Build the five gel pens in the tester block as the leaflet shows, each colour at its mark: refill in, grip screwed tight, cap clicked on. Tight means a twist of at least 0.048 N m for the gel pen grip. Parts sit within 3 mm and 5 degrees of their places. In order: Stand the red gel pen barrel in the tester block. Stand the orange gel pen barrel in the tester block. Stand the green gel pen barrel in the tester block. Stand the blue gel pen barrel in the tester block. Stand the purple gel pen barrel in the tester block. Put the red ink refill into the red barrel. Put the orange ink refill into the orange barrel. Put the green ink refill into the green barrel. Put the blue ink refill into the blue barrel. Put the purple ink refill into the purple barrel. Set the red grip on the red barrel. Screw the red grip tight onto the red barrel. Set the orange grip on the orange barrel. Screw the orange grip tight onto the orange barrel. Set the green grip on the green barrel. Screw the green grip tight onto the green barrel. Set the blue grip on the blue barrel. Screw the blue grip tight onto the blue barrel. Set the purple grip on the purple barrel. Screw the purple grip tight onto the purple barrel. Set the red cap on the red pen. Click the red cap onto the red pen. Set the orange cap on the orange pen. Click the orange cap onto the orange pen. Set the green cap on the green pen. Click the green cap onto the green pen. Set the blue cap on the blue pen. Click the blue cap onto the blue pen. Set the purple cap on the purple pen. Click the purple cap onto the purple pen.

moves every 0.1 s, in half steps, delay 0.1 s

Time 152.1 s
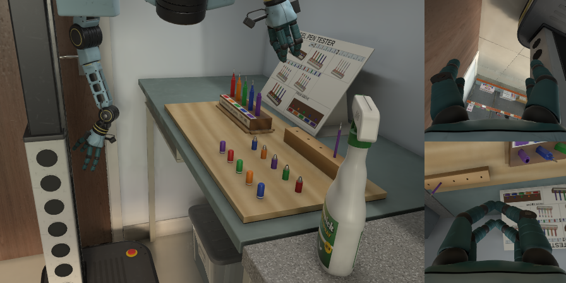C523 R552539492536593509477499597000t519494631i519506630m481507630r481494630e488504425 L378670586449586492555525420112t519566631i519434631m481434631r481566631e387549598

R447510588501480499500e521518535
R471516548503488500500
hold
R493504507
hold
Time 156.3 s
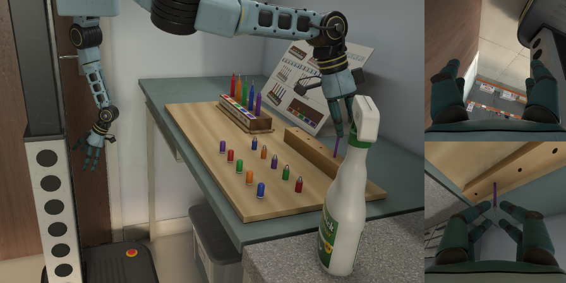C523 R581570438537593493519500598012t519486631i519515631m481513631r481487631e486508425 L378670586449586492555525420112t519566631i519434631m481434631r481566631e387549598

Rt500504500i500496500m500495500r500505500
Rt500504500i500496500m500495500r500505500
Rt500504500i500496500m500495500r500505500
Rt500505500i500495500m500495500r500504500
Rt500502499i500496498m500497498r500504498
Rt500504498i500491496m500492496r500508496
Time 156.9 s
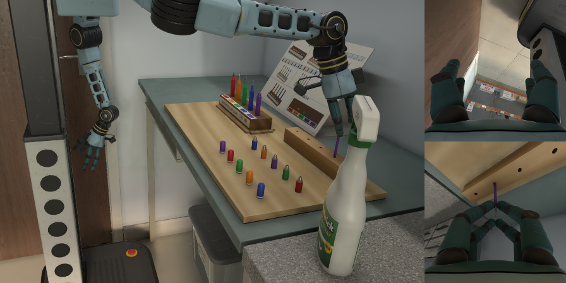C523 R581570438537593493519500598003t519491631i519510632m481507632r481493632e486508425 L378670586449586492555525420112t519566631i519434631m481434631r481566631e387549598

Rt500505497i500490495m500491495r500509495
Rt500507497i500490496m500490496r500510496
hold
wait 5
R497478503t500509496i500485493m500486492r500514492
R497456503t500512495i500481491m500482490r500518490
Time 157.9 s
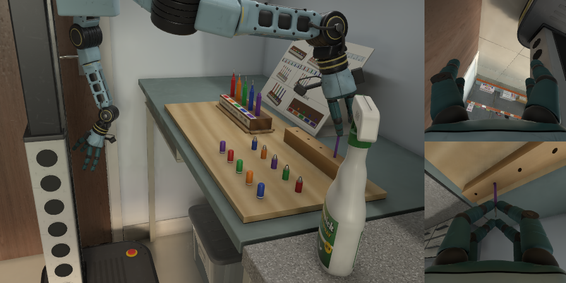C523 R581570438537593493519500598001t519492631i519509631m481506631r481494631e486508425 L378670586449586492555525420112t519566631i519434631m481434631r481566631e387549598

R497432503t500512494i500481490
R493418507500498500500m500482490r500518490
R475414538500490500500e494464478
R456418577501480501500e491468478
R435426618500472503500
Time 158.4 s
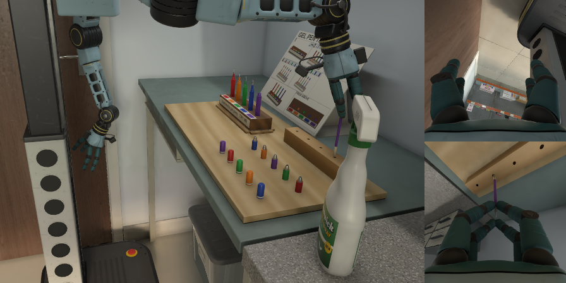C523 R580558440537593493518500598000t519493630i519509631m481506631r481495631e486504422 L378670586449586492555525420112t519566631i519434631m481434631r481566631e387549598

R419434646500466503500
R410440663500462503500
R405446669503462503500
R404452671503462503500
R402456672501462501500
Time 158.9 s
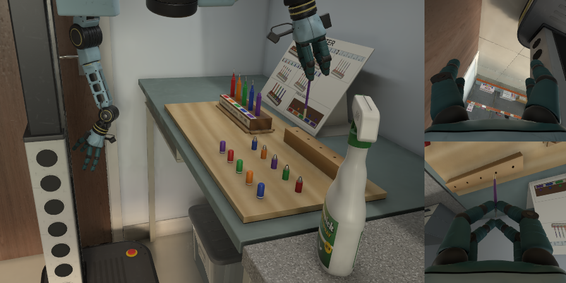C523 R563543471537593502493500600000t519493630i519509631m481506631r481495631e485502421 L378670586449586492555525420112t519566631i519434631m481434631r481566631e387549598

R404464671503462500500
R408472661503462500500
R427494628503470500500
R447512588501478499500
R471518548
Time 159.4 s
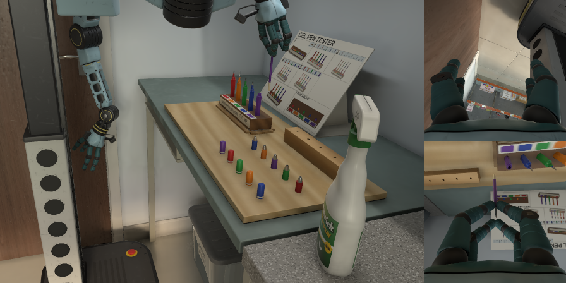C523 R547538500536593511471500596000t519493630i519509631m481506631r481495631e491506430 L378670586449586492555525420112t519566631i519434631m481434631r481566631e387549598

R485512522
R493504507501498501500
hold
hold
hold
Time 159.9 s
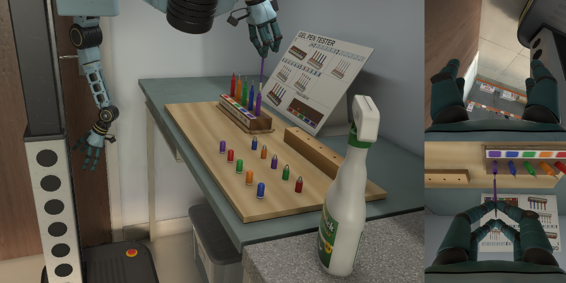C523 R543540507535593513466499594000t519493630i519509631m481506631r481495631e493508432 L378670586449586492555525420112t519566631i519434631m481434631r481566631e387549598

R499504499501500501500
R499508499506500503500
R499510499
R499510499
R499510499
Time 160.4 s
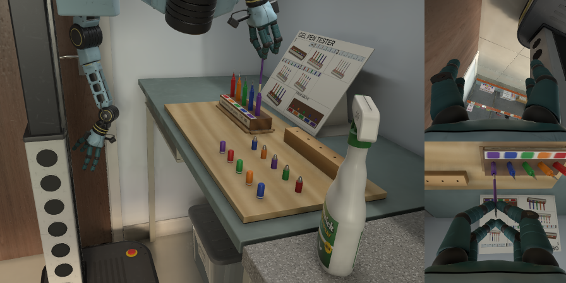C523 R543542507534593515466497594000t519493630i519509631m481506631r481495631e492509432 L378670586449586492555525420112t519566631i519434631m481434631r481566631e387549598

R497512500
hold
hold
hold
hold
R497532500
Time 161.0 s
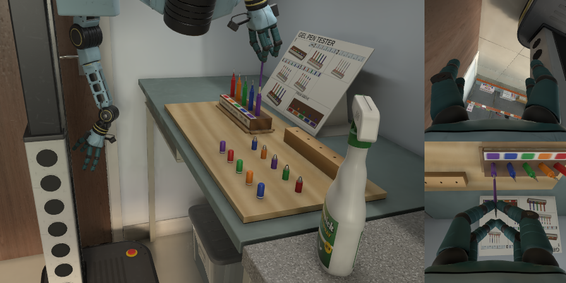C523 R543543506534593516466497594000t519493630i519509631m481506631r481495631e491509431 L378670586449586492555525420112t519566631i519434631m481434631r481566631e387549598

R497568500
R499600499
R497610500
R496596498
R496574498t500508497i500485493m500486493r500514493e492514500
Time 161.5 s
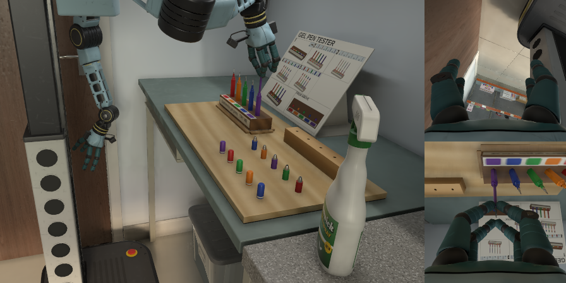C523 R544557507533593516466496594000t519493630i519509631m481506631r481495631e489513431 L378670586449586492555525420112t519566631i519434631m481434631r481566631e387549598

R496544498t500503499i500495498m500495498r500505498
Rt500499500i500501500m500501500r500499500
Rt500497500i500503500m500503500r500497500
Rt500495500i500505500m500505500r500495500
Rt500493500i500506500m500507500r500492500
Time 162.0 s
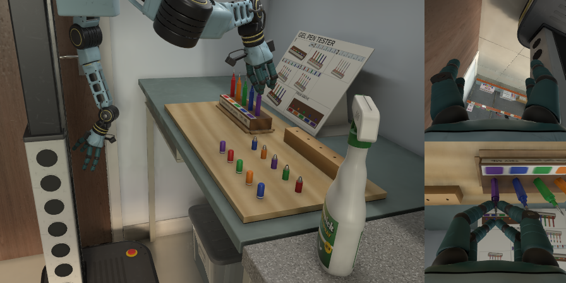C523 R543566506534593516466497594004t519491631i519511631m481508631r481493631e488515431 L378670586449586492555525420112t519566631i519434631m481434631r481566631e387549598

Rt500496500i500503500
hold
Rm500502500
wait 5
R500500500
hold
hold
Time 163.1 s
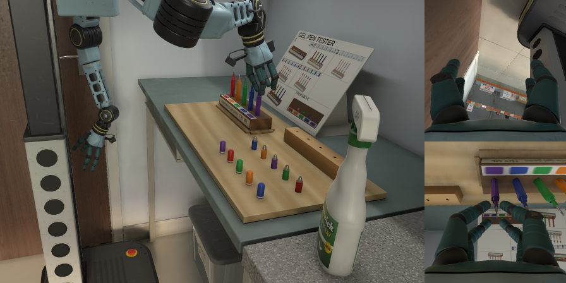C523 R543566506534593516466496594014t519485631i519515631m481515631r481485631e488515431 L378670586449586492555525420112t519566631i519434631m481434631r481566631e387549598

hold
R497468500t500495500i500505500m500505500r500495500
R498442491
R502442452499508499500
R509466406497516500500
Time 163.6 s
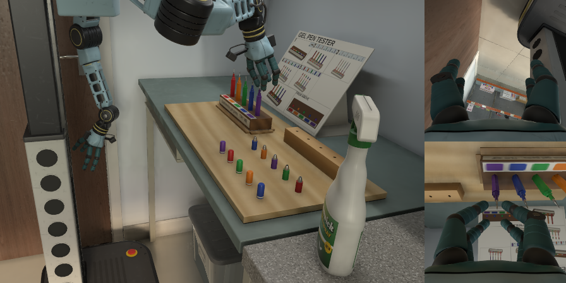C523 R544560504534593515467497594023t519481631i519520631m481519631r481481631e488512429 L378670586449586492555525420112t519566631i519434631m481434631r481566631e387549598

R516496359497524500500m500501500
R518518332497528500500
R519530318497530497500
R521536314497530497500
R521540314497532497500
